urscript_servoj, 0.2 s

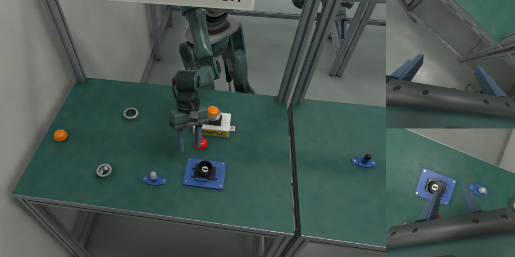R joints 49 18 43 82 -18 -102 140, 487 -603 163, 34 -26 -90, -30 -94 16, 47. L joints 21 40 -12 128 -134 98 17, 448 237 150, 49 -18 -85, -35 -94 0, 110. Torso joints 444. Base. Camera 928 -959 943, -48 40 -78, 65 76 -1
servoj([0.8483, 0.3121, 0.7583, 1.4332, -0.3146, -1.7830, 2.4506]) # right
rq_move(147) # right
servoj([0.3650, 0.6959, -0.2152, 2.2341, -2.3359, 1.7128, 0.2976]) # left
rq_move(0) # left
set_torso([0.444])
set_base([0.000, 0.000, 0.0000])

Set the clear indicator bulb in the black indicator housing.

servoj([0.9661, 0.4021, 0.9322, 1.2492, -0.4874, -1.7447, 2.3522]) # right
servoj([0.3676, 0.6959, -0.2153, 2.2342, -2.3347, 1.7155, 0.2985]) # left
set_torso([0.443])
